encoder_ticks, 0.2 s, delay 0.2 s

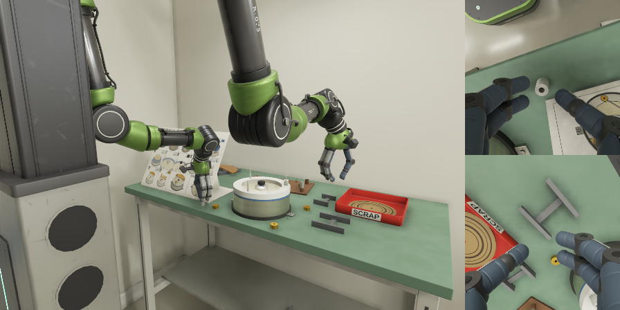R joints 0 14 86 -24 -68 -141, 610 -265 163, 0 0 -100, -81 59 0, 29, tips 0 -24 145, 12 22 146, -12 23 147. L joints -12 1 82 -36 -77 -97, 477 193 39, -3 -6 -100, 42 91 -7, 27, tips 0 22 145, 12 -22 147, -12 -21 147. Torso joints 826. Base. Camera -270 -506 409, 79 58 -20, 59 -80 -1
2052,2207,3031,1775,1274,439,29,0,-24,145,12,22,146,-12,23,147,1913,2059,2987,1639,1169,949,27,0,22,145,12,-22,147,-12,-21,147,826,0,0,2048

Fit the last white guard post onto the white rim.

2052,2207,3032,1774,1274,439,29,0,-24,145,12,23,147,-12,23,147,1914,2068,2942,1633,1199,970,27,0,22,145,12,-22,146,-12,-22,146,826,0,0,2048
